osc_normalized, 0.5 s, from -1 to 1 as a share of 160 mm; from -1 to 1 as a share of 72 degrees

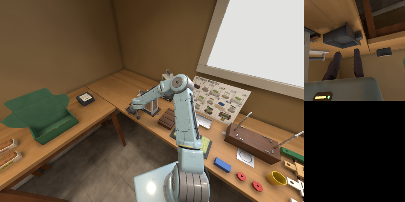R 657 142 75, 56 26 -79, -44 90 -1, 33. Base. Head -17 41. Camera 20 159 706, 72 -22 -66, -30 -95 0

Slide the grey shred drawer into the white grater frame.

[0.040, 0.071, 0.026, -0.004, 0.034, -0.444, 0.08, 0.000, 0.000, 0.000, 0.000, 0.000]
